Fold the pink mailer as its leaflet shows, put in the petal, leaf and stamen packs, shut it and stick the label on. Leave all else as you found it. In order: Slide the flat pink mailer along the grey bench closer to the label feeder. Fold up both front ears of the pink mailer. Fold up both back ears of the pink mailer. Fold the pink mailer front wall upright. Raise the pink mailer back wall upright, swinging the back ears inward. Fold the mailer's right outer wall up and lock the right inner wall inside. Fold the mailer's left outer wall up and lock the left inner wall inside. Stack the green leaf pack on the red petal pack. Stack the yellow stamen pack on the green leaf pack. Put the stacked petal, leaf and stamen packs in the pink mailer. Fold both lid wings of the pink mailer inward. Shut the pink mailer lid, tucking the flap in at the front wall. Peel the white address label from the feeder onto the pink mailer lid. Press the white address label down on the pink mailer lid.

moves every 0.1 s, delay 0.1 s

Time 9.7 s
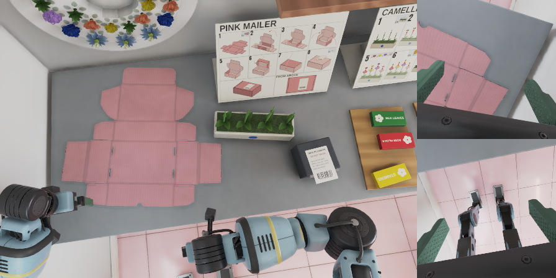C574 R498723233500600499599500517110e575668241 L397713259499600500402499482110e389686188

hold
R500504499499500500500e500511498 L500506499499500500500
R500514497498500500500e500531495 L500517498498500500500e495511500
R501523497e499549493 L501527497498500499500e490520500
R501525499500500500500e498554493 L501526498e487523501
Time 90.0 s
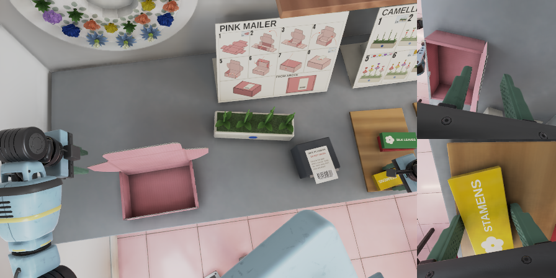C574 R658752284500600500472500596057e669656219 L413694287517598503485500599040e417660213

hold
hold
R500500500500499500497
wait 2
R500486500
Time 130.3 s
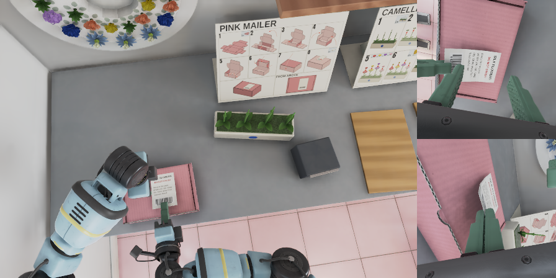C574 R465728263486547587492412546000e550705216 L453708277500600500487500599060e412666213

R500512497
R500506498
R500502499
hold
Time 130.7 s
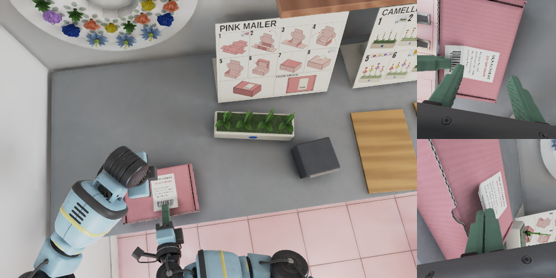C574 R465732261486547587492412546000e550707214 L453708277500600500487500599060e412666213

hold
L504513502500500500460
R500500500500499500514 L508527505500500500460
L511538507500500500460
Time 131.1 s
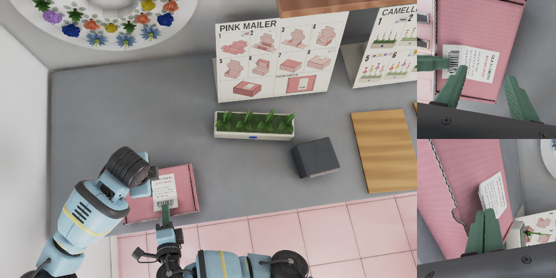C574 R465732261486547587492412546000e550707214 L454712277500600500487500599045e413667213

L512543508501500500462
L512540507
L509532506
L505522503
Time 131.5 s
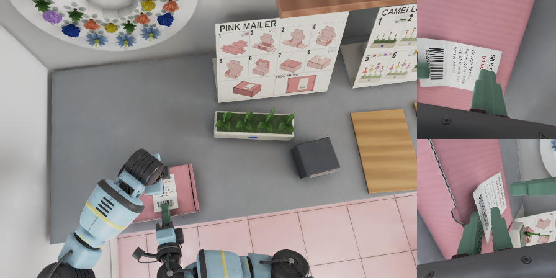C574 R465732262485547587492412546014e550707214 L459729281500600500487500599000e419675215

L502515501
L499508500
R500501498499500500510 L499507500
R501497494
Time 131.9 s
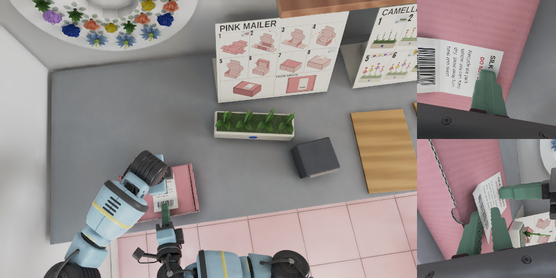C574 R465732261485547587492412546014e550707214 L460734281500600501487499599000e421678215

R502494489 L499507500
R502493486
R502490487e500499501 L499506500
R504489483500501500500 L499500500
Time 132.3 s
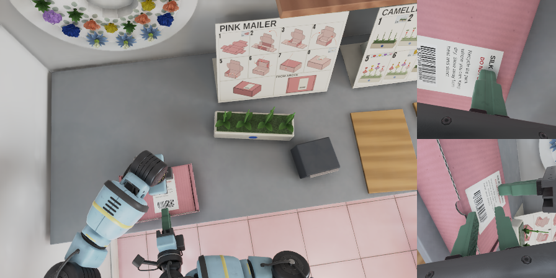C574 R466729256485547587492412547024e551708214 L460734281500600501487499599000e421678215

R505488479 L499495498e496494500
R505488475 L501493491
R504488476 L503495483
R502493485 L504499478
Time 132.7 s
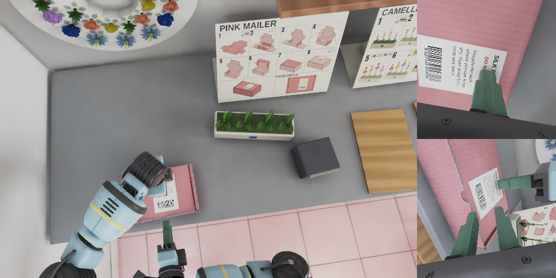C574 R468724246485547587492412546024e551708213 L460732279500600500487500599000e419676214

L503501480
L502506488
L501510496
L500509500
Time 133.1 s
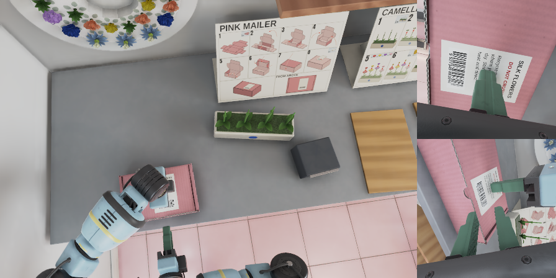C574 R468723244485547587492412546024e550709212 L461734272500600501487499599000e414679211

hold
L500499500
L500493499
L501493492
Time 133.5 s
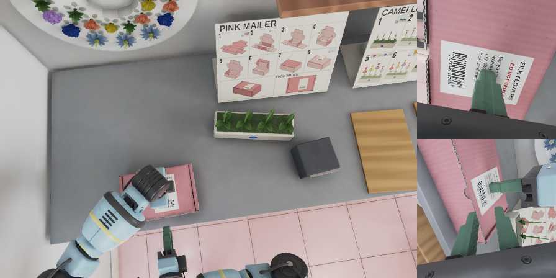C574 R468723244485547587492412546024e550709212 L461734272500600500487500599000e415679211

L503496483
L504500478
L503501480
L502505488
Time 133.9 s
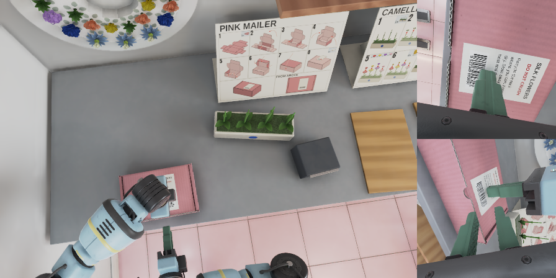C574 R468723244485547587492412546024e550709212 L462732264500600501487499599000e411679208

L501509496
L500509500
hold
L500498500
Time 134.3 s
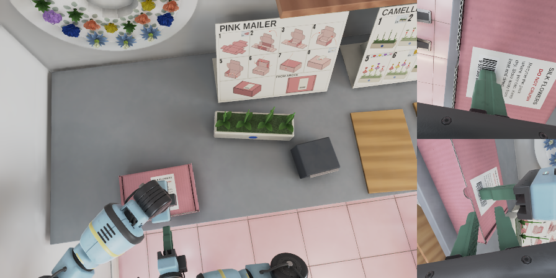C574 R468723244485547587492412546024e550709212 L463734262500600501487499599000e410681207

L500491501499500500540
L498482506499500500540
L496477511500500500540
L495471517500500500540e502482509
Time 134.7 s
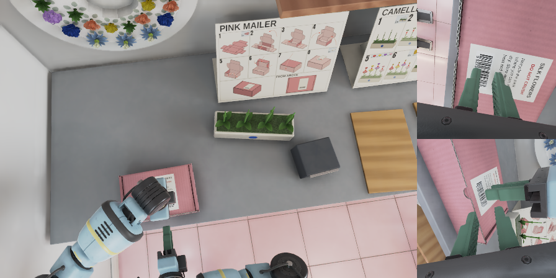C574 R468723244485547587492412546024e550709212 L462729264500600500487500599025e410679208

L494466521500500500528e505478512
L493462522
L493463521
L494470518
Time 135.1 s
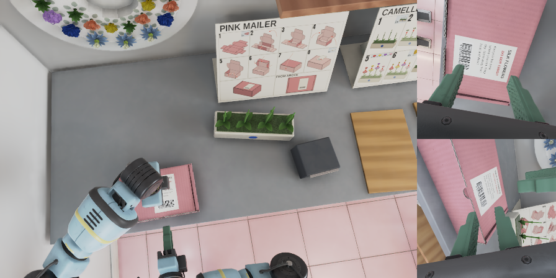C574 R468723244485547587492412546024e550709212 L459714273500600500487500599060e412671212

L496477514
L498487507
L499496502
hold
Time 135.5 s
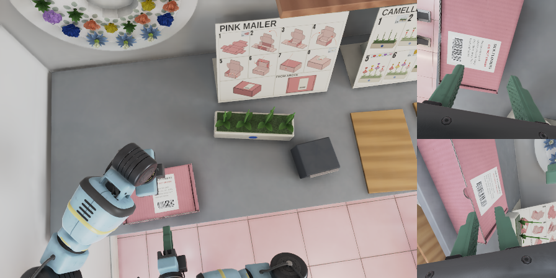C574 R468723244485547587492412546024e550709212 L458705278500600500487500599060e415665216

hold
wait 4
L499500500
hold
L500500500
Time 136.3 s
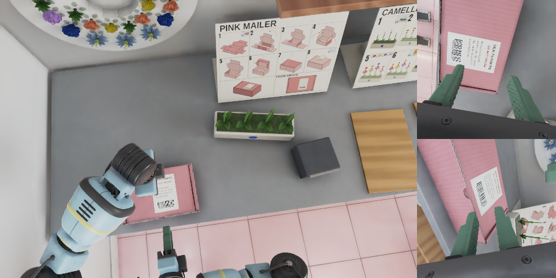C574 R468723244485547587492412546024e550709212 L457706278500600500487500599060e415665216

hold
hold
hold
hold
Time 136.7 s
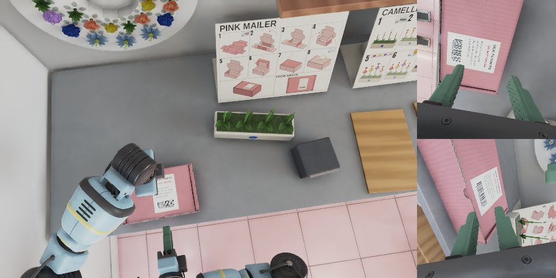C574 R468723244485547587492412546024e550709212 L458706278500600500487500599060e415665216

hold
hold
hold
hold
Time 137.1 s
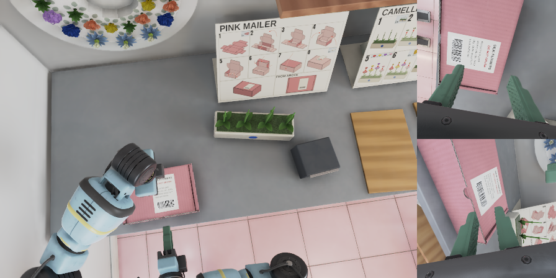C574 R468723244485547587492412546024e550709212 L458706278500600500487500599060e415665216

done
